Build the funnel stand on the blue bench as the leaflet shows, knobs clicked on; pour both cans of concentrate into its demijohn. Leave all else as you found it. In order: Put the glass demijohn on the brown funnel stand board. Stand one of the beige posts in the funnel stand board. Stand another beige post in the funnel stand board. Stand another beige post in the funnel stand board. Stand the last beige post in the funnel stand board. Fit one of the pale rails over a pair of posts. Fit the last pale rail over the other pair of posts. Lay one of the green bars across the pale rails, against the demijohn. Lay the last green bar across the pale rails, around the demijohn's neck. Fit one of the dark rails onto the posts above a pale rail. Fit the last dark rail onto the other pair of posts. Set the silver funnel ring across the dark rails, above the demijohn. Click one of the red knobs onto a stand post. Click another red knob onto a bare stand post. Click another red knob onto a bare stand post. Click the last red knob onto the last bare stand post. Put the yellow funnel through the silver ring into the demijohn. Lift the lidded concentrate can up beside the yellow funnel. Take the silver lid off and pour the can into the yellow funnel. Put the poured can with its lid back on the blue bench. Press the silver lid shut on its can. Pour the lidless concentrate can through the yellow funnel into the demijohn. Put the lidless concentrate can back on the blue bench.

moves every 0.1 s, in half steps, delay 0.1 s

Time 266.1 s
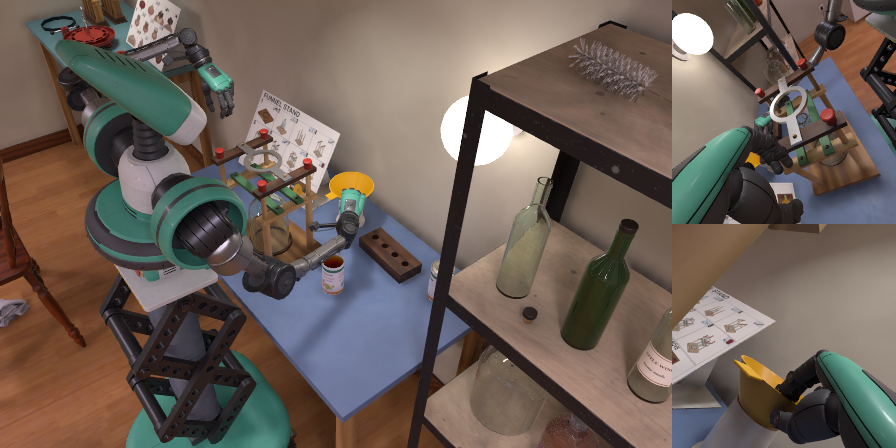C541 R513799618509564576508423564002t515536625i524552626m506552626r490540566l479539559e465764500 L415724636501600500420500560036t515479624i524428625m507427625r490460566l479460559e324697620

Rt502512495i498495497m500496497r500500497l500500498
Rt503517493i499496497m499494496l501500497
R500490500t503516494i499498498r500500497
R500472500t503516495i499495498m499492497r500500497l501501497
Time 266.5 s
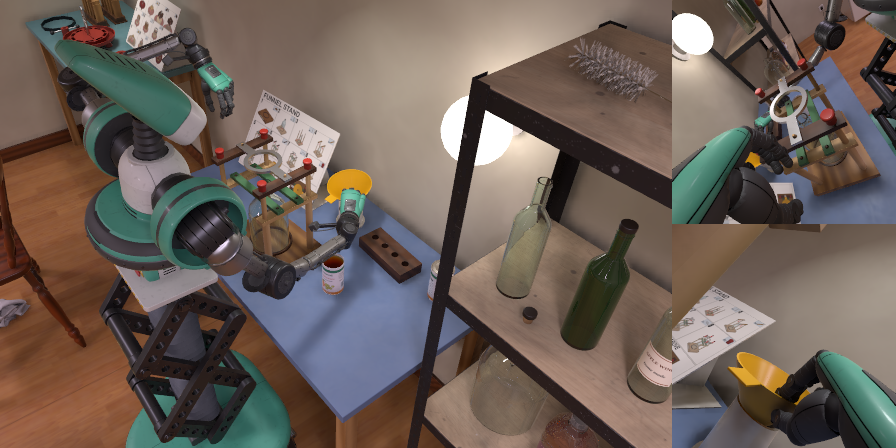C541 R513798618509564576508423564000t515538624i524552626m506552625r490540563l479539557e465764500 L415724636501600500420500560036t515479624i524428625m507427625r490460566l479460559e324697620

R498454499i498492497r500500497
R498440499t502514496r500500497l500500498e527500465
R498434499r500500497l500500498
R500430500
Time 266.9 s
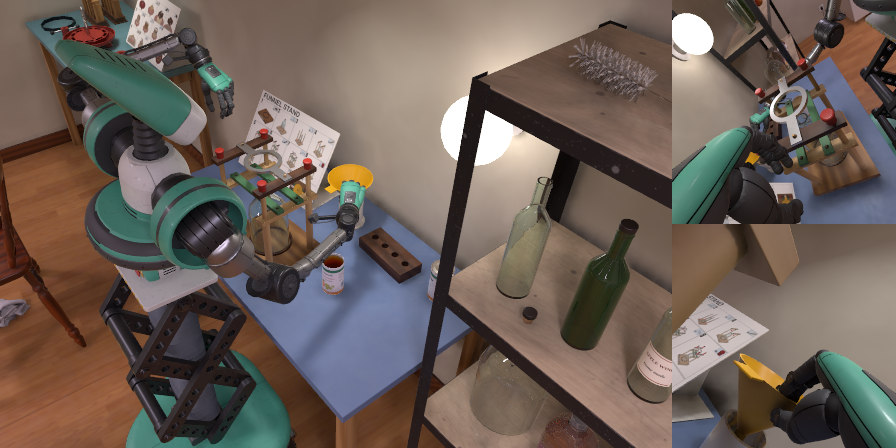C541 R513786618509564576508423564000t515538624i524552626m506552626r490540559l479540553e469764494 L415724636501600500420500560036t515479624i524428625m507427625r490460566l479460559e324697620

R498432499r500501498l500501498
R498432499
R497428498500496500500
R494420495500490500500r499501499l500501499
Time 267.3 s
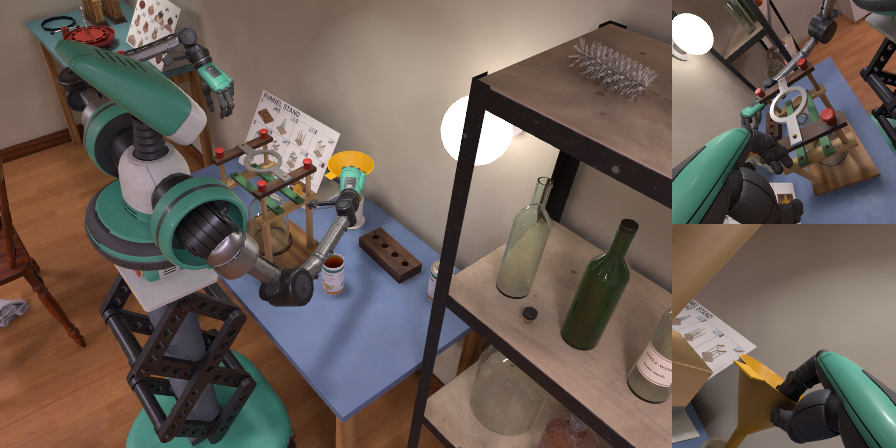C541 R513774618509564576507423564000t515538624i524552626m506552626r491541557l479541552e479759488 L415724636501600500420500560036t515479624i524428625m507427625r490460566l479460559e324697620

R486410489500484500500e562452472
R473400482499478502500e559450469
R463394476499476502500r500502499
R453396472499476502500
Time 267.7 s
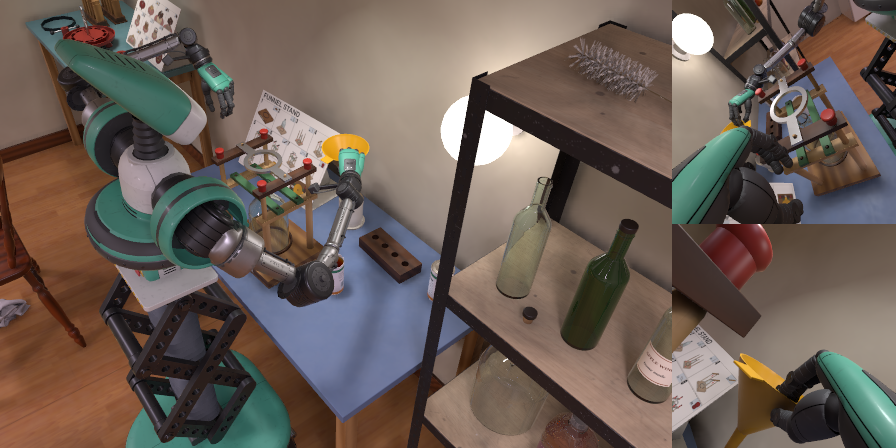C541 R508755615499565576499424565000t515538624i524552626m506552626r490542556l478541551e490750482 L415724636500600500420500560036t515479624i524428625m507427625r490460566l479460559e324697620

R450398470500476500500
R449398468500478500500
R447400467499478502500
R445400466499480502500
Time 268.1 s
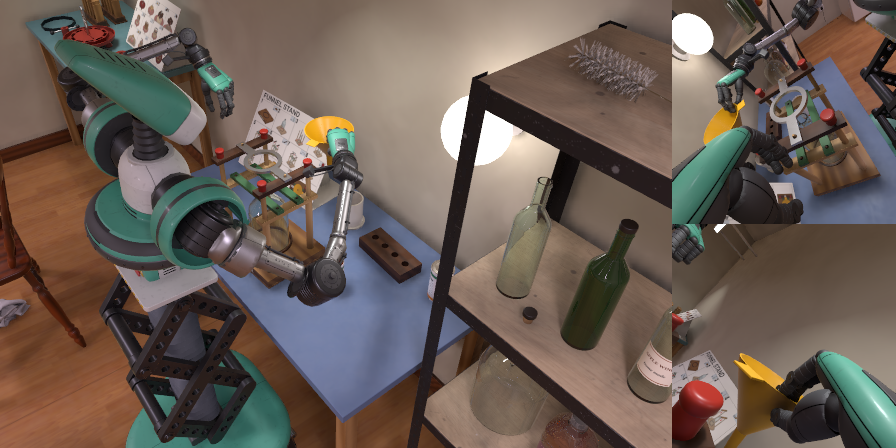C541 R498734608487565575490424564000t515538624i524552626m506552626r490543556l478542551e496743477 L415724636501600500420500560036t515479624i524428625m507427625r490460566l479460559e324697620

R444404465500482500500e525462484
R441404462502484501500
R439408461502484501500
R436410459502484501500
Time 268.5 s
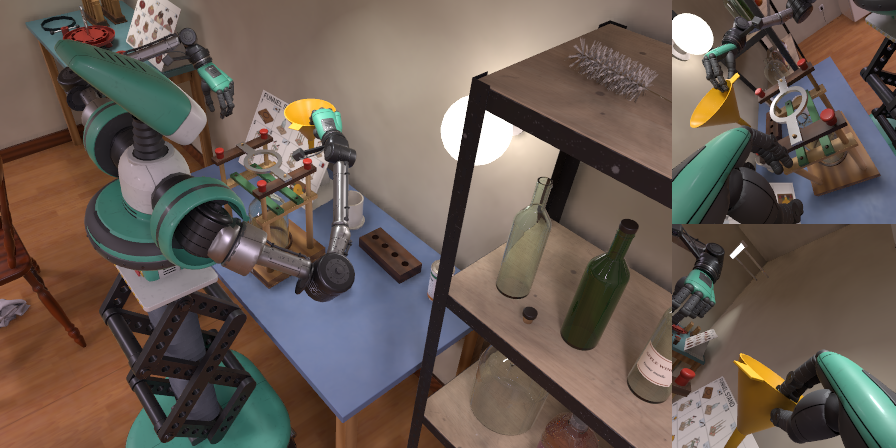C541 R486715601479565573483424562000t515538624i524552626m506552626r490543556l478542551e501736474 L415724636501600500420500560036t515479624i524428625m507427625r490460566l479460559e324697620

R430418457500486500500
R425424453500488500500
R420440449500490500500
R414462444502490501500
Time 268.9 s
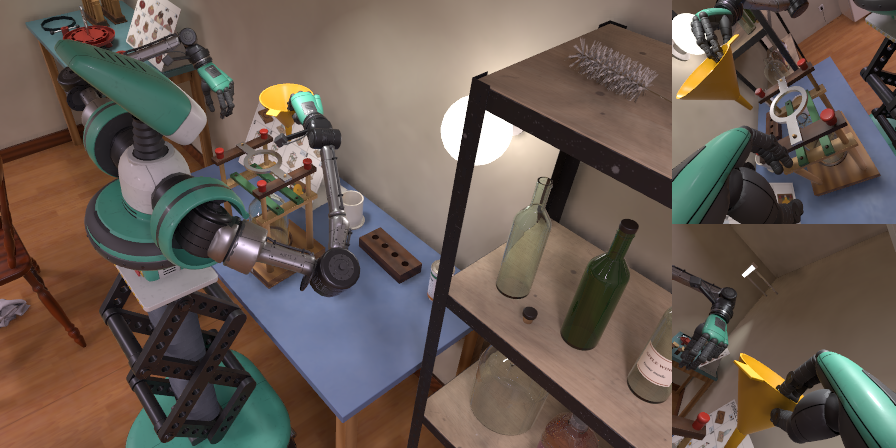C541 R471700591473565571477424561000t515538624i524552626m506552626r490543556l478542551e504730472 L415724636501600500420500560036t515479624i524428625m507427625r490460566l479460559e324697620

R419490448502492501500
R435518460e497502468
R457542474500496500500
R477560487
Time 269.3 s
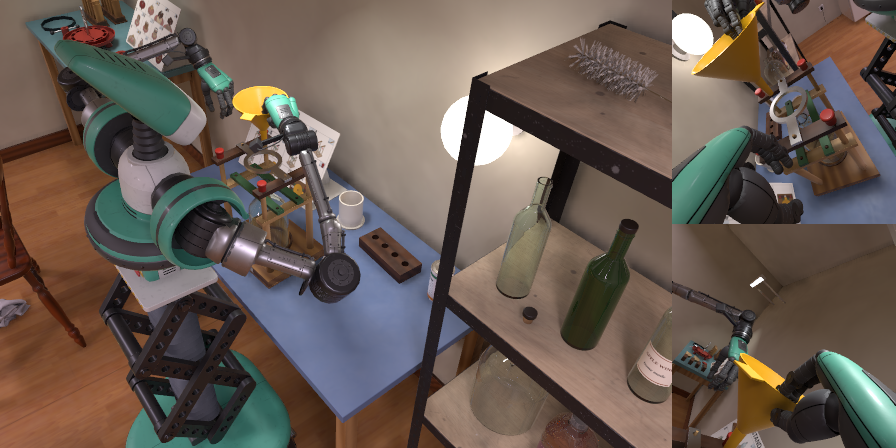C541 R457704582470564571475423559000t515538624i524552626m506552626r490543556l478542551e503730465 L415724636501600500420500560036t515479624i524428625m507427625r490460566l479460559e324697620

R491570496
R497572498
R498572499
R500570500
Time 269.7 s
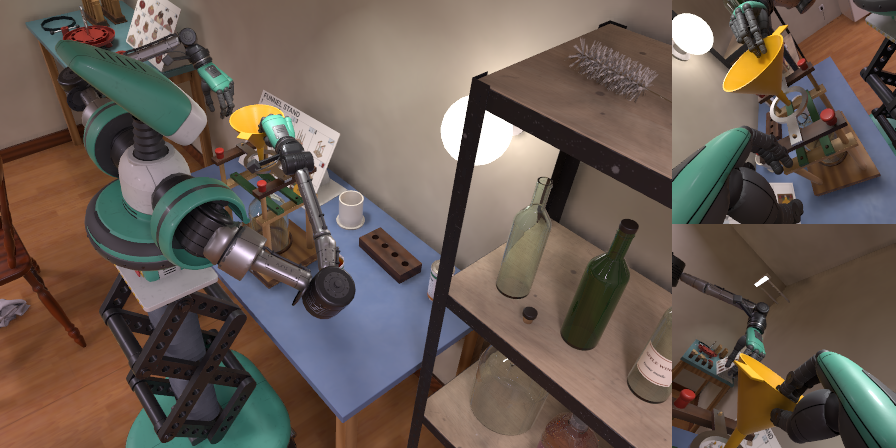C541 R456716582470564571475423559000t515538624i524552626m506552626r490543556l478542551e499736459 L415724636501600500420500560036t515479624i524428625m507427625r490460566l479460559e324697620

R502568501
R503560500
R500544500i499494497m499491495
R500520500
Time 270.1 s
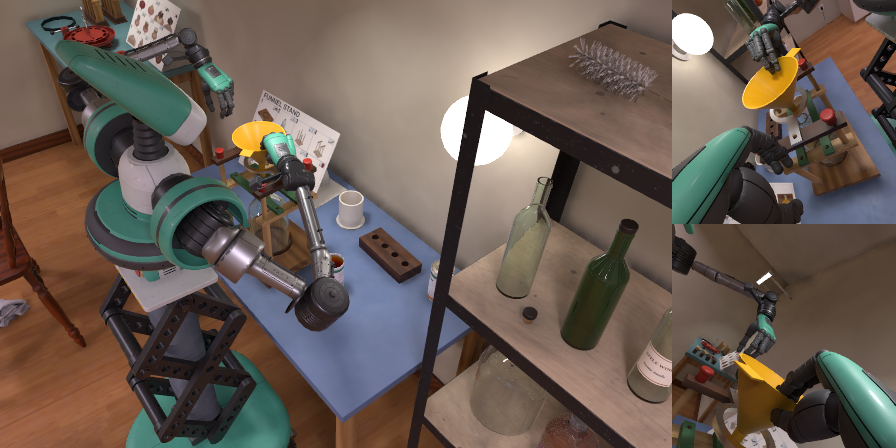C541 R456728582470564571475423559000t515538624i524552626m506552626r490543556l478542551e496739456 L415724636501600500420500560036t515479624i524428625m507427625r490460566l479460559e324697620

hold
hold
hold
R501502498
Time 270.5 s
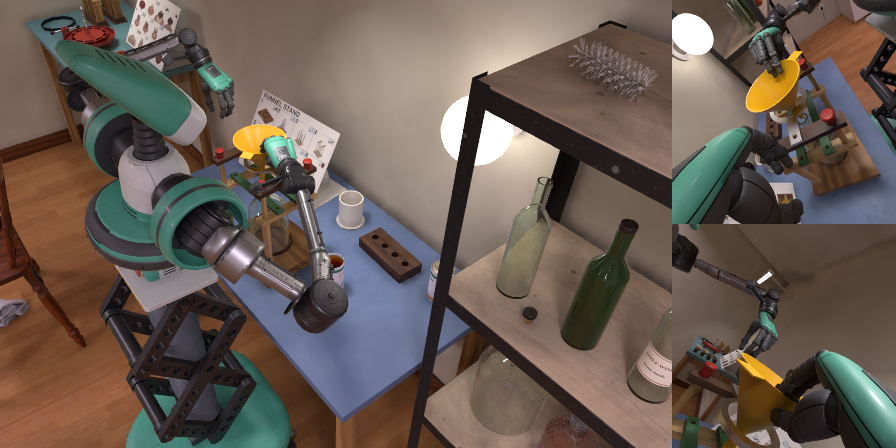C541 R456729582470564570475423559000t515538624i524552625m506552626r490543556l478542551e496739456 L415724636501600500420500560036t515479624i524428625m507427625r490460566l479460559e324697620

R504506498
R506508499
R506508499
R506508499
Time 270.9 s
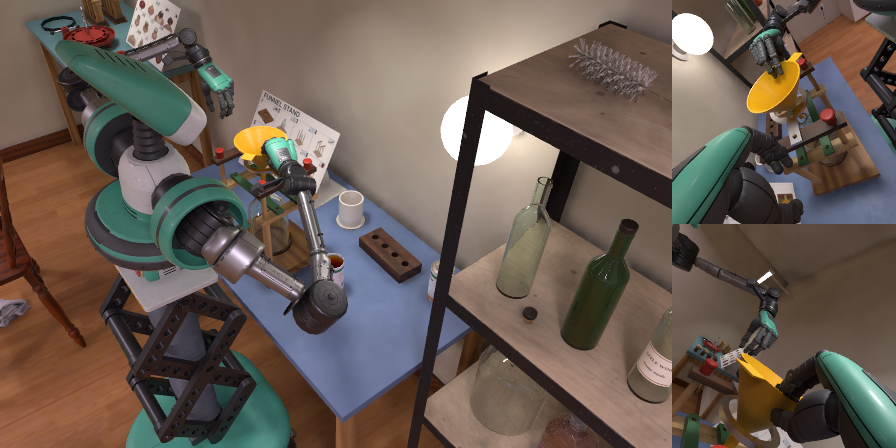C541 R457731582470564570475423559000t515538624i524552625m506552626r490543556l478542551e496739455 L415724636501600500420500560036t515479624i524428625m507427625r490460566l479460559e324697620

R507508498
R506510499
R503510500
R500510500
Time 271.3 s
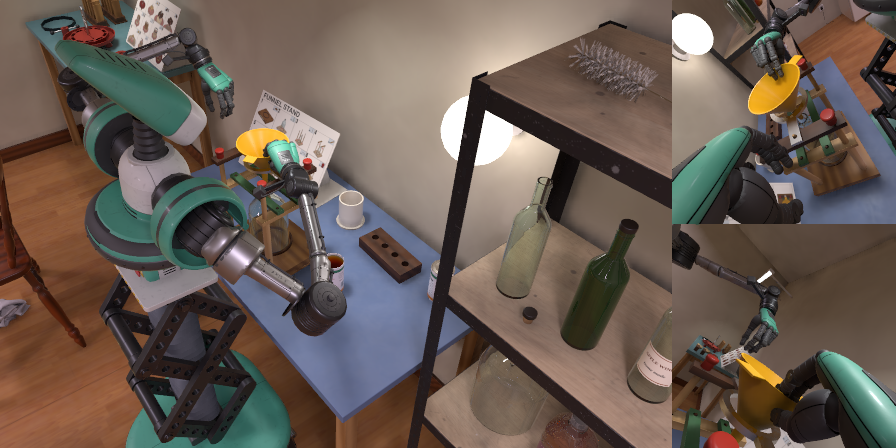C541 R458733582470564570475423559000t515538624i524552625m506552626r490543556l478542551e495740454 L415724636501600500420500560036t515479624i524428625m507427625r490460566l479460559e324697620

R500510500
R500510500
R500510500
R500510497
